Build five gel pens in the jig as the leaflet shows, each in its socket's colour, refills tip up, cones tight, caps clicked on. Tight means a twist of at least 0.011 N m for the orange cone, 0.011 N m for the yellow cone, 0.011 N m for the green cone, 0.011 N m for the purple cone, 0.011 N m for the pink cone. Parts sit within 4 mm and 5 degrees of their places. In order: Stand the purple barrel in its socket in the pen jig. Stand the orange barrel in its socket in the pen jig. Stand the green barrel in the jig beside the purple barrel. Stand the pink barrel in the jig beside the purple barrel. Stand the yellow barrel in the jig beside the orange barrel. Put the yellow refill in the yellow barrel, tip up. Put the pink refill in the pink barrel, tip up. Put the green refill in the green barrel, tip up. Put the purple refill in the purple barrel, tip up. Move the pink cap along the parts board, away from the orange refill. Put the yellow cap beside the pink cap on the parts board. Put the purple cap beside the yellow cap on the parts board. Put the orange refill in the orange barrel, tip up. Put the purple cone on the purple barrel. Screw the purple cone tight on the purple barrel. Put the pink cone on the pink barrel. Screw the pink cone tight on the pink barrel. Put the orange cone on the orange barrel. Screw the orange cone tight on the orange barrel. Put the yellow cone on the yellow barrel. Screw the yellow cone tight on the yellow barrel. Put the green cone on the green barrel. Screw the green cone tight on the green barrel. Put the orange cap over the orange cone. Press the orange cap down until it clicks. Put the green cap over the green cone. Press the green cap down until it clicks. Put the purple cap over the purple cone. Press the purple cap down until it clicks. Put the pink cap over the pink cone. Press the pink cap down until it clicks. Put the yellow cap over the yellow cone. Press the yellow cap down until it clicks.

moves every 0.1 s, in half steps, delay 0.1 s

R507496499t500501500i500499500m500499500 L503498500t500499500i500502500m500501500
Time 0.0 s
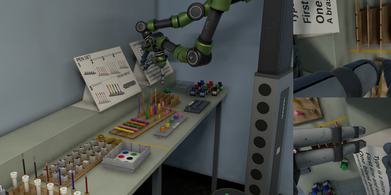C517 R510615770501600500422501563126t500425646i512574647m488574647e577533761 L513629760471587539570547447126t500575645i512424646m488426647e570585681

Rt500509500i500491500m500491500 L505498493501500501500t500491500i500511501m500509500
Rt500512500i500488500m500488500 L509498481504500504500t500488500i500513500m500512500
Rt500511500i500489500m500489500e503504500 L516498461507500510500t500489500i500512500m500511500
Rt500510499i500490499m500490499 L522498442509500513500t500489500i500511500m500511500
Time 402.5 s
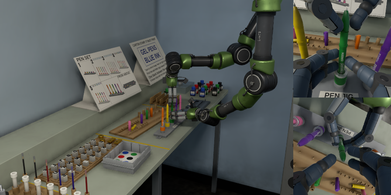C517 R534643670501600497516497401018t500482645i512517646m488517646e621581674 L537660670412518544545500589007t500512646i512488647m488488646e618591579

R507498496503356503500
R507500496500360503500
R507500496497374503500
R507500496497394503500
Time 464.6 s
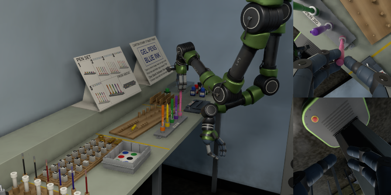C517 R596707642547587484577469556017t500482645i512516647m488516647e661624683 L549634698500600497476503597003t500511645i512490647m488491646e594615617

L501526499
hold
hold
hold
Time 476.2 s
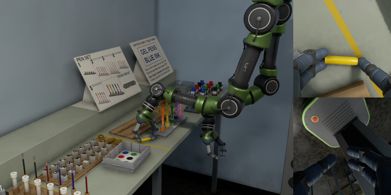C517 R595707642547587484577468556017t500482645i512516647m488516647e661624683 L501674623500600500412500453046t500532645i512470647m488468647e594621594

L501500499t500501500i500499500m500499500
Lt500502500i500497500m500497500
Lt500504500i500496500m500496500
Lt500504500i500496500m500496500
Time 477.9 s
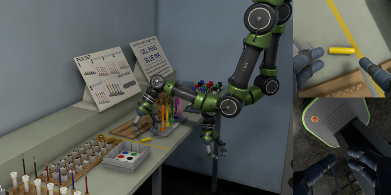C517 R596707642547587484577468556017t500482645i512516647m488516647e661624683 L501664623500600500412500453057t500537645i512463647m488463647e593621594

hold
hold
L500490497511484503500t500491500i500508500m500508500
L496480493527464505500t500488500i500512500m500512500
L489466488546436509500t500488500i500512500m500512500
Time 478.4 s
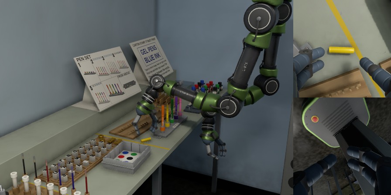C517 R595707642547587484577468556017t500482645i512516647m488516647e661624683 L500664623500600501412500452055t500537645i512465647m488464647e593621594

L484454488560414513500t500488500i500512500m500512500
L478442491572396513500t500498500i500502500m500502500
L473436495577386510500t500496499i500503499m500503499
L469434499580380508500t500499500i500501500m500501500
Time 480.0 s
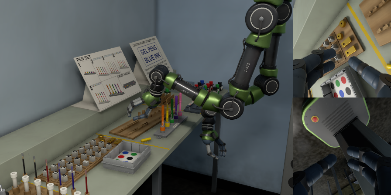C517 R595707642547587484577468556017t500482645i512516647m488516647e661624683 L486643620426567496563571531021t500519645i512482646m488481647e594621591

L543512493554366464500
L544504500555368463500
L542500510557370461500
L535492520561374460500
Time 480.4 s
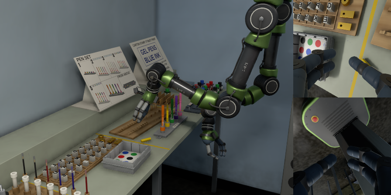C517 R595707642547587484577468556017t500482645i512516647m488516647e661624683 L494647617461587471519538590021t500520645i512482647m488481647e590620592

L527494527560382462500
L519524523548410470500
L512558516531442480500
L507572507516472491500
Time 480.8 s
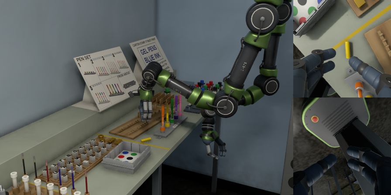C517 R595707642547587484577468556017t500482645i512516647m488516647e661624683 L499647621497599489459509591021t500520645i512482647m488481647e587619591

L504564502
L503540500
hold
hold
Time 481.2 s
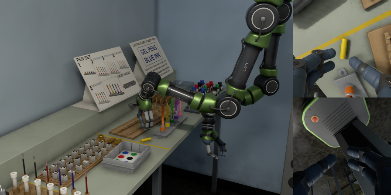C517 R595707642547587484577468556017t500482645i512516647m488516647e661624683 L500658622503600495449505586021t500520645i512482647m488481647e590620590

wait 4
L501498501
L503498503
hold
hold
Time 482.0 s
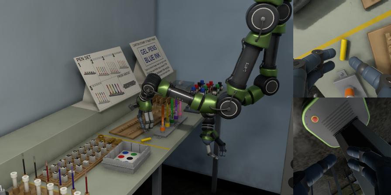C517 R595707642547587484577468556017t500482645i512516647m488516647e661624683 L500659622502600495449505586021t500520645i512482647m488481647e590620590

hold
L503518500
L501538499
L503558500
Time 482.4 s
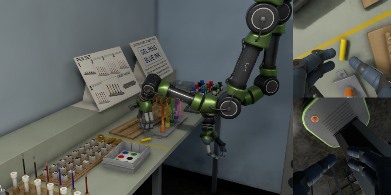C517 R595707642547587484577468556017t500482645i512516647m488516647e661624683 L500661623502600495449505586021t500520645i512482647m488481647e590620590

L501564499501500499500
L503560500
L501550499
L503530500
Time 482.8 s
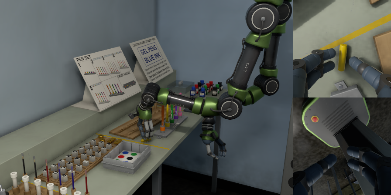C517 R595707642547587484577468556017t500482645i512516647m488516647e661624683 L500670622503600496449505586021t500520645i512482647m488481647e591621589

hold
L503502500
hold
hold
Lt500496500i500505500m500505500
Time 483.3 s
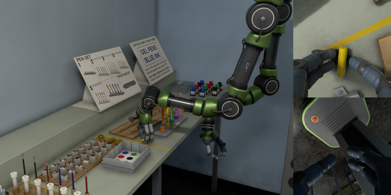C517 R596707642547587484577468556017t500482645i512516647m488516647e661624683 L500674622503600496449505586021t500520645i512482647m488481647e592621589

hold
Li500505500m500505500
Lt500496500i500505500m500505500
Lt500496500i500505500m500505500
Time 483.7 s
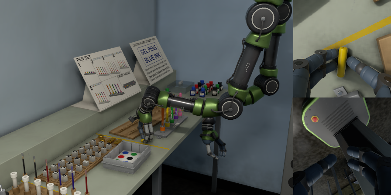C517 R595707642547587484577468556017t500482645i512516647m488516647e661624683 L500674622503600496449505586013t500516645i512486647m488486647e592621589

Lt500496500i500505500m500505500
Lt500499499i500501499m500502499
Lt500498499i500502499
hold
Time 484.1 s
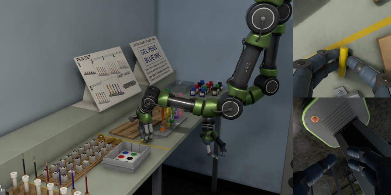C517 R596707642547587484577468556017t500482645i512516647m488516647e661624683 L500674622503600496449505586010t500515645i512488647m488488647e592621589

hold
L503496500
L503490500
L503482500
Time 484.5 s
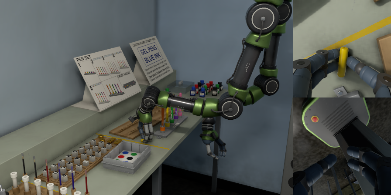C517 R595707642547587484577468556017t500482645i512516647m488516647e661624683 L500674622503600496449505586011t500515645i512488647m488488647e592621589

L500476500
L500466500
L500452500
L503436500
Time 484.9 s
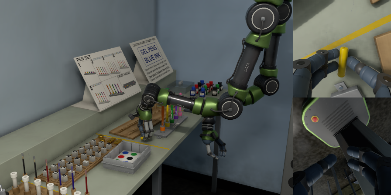C517 R595707642547587484577468556017t500482645i512516647m488516647e661624683 L500670622503600496449505586011t500515645i512488647m488488647e591621589

L503426500
L503424500
L503430500
L503446500
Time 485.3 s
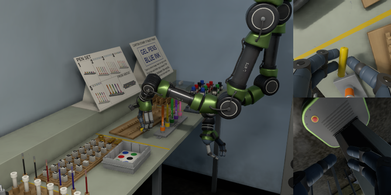C517 R595707642547586484577468556017t500482645i512516647m488516647e661624683 L500658622503600496449505586011t500515645i512488647m488488647e590620590

hold
hold
hold
hold
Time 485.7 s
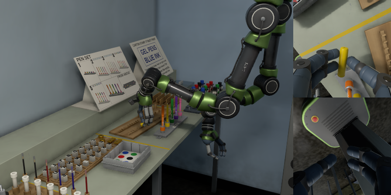C517 R595707642547586484577468556017t500482645i512516647m488516647e661624683 L500653622503600496449505586011t500515645i512488647m488488647e589620590

L496478517505512509500
L490456536515524519500
L483424564525540534500
L481402583533550545500
L480388591535554552500
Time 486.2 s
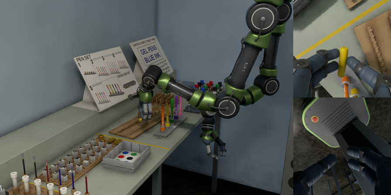C517 R595707642547586484577468556017t500482645i512516647m488516647e661624683 L498647627494600503459495591011t500515645i512488647m488488647e589620590

L482388587535550552500
L486404570528540545500
L491426552523528534500
L496456531513516520500
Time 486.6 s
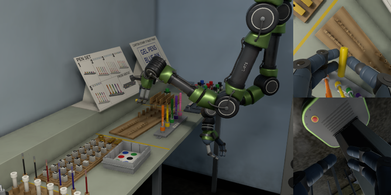C517 R596707642547587484577468556017t500482645i512516647m488516647e661624683 L494629642470592527492470595011t500515645i512488647m488488647e588620591

L499478514
hold
hold
hold
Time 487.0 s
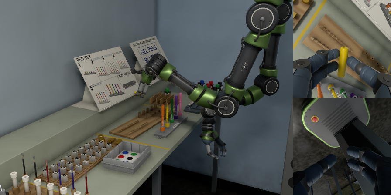C517 R595707642547586484577468556017t500482645i512516647m488516647e661624683 L493623647464587534501464593011t500515645i512488647m488488647e588620591

B499500500
B490500500
B475500500
B460500500
B451501500
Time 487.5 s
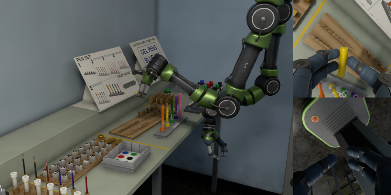C517 R598707641548586483577468556017t500482645i512516647m488516647e665624681 L496624645465587534501464593011t500515645i512488647m488488647e592620589

B450501501
B456500501
B470500500
hold
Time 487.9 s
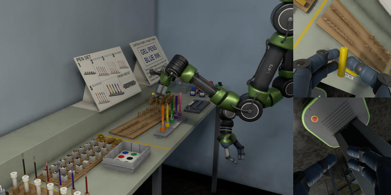C517 R618706631547587484577469556017t500482645i512516647m488516647e683624672 L517622634463586534501463593011t500515645i512488647m488488647e610620580

hold
hold
hold
hold
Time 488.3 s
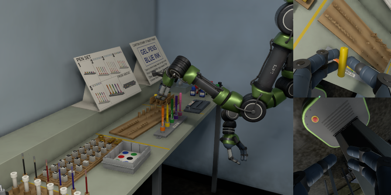C517 R620707630547587484577468556017t500482645i512516647m488516647e685624670 L517623634464587534501464593011t500515645i512488647m488488647e612619579

hold
hold
hold
hold
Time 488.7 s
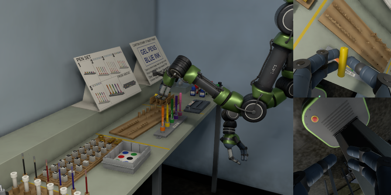C517 R620707630547587484577469556017t500482645i512516647m488516647e685624671 L518623634464587534501464593011t500515645i512488647m488488647e612620579

hold
hold
hold
L507496502501502504500
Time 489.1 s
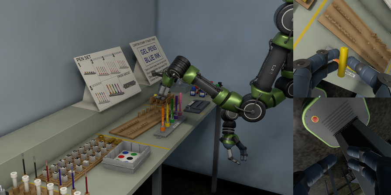C517 R619707630548586484577468556017t500482645i512516647m488516647e685624671 L517623634464587534501464593011t500515645i512488647m488488647e612620579

L512500513505508520500
L522504526508516541500
L532508541514522571500
L540510550519524594500
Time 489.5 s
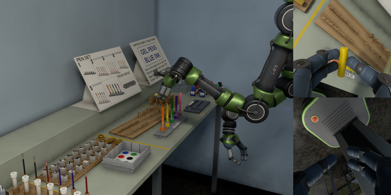C517 R620707630547586484577468556017t500482645i512516647m488516647e685624671 L518623636457582537508462592011t500515645i512488647m488488647e616621578

L544510554515518605500
L543510553511508607500
L540512553504500602500
L540518556497494598500
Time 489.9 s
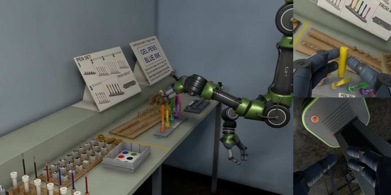C517 R620707630547587484577468556017t500482645i512516647m488516647e685624671 L523624644430551549536466587011t500515645i512488647m488488647e637624572

L541526560490490590500
L535536547489490567500
L523542525
L511534509495498515500
